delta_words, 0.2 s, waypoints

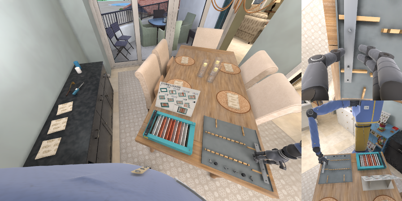R 876 936 173, 0 100 0, -93 0 37, 37, tips 0 -31 177, 15 29 178, -15 28 178. Base. Camera 975, -1 76 65, 100 1 0

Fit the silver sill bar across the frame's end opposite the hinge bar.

R left 1 down 3 tipaway 0 close 1t500500501i500500500m500499500 B500500500
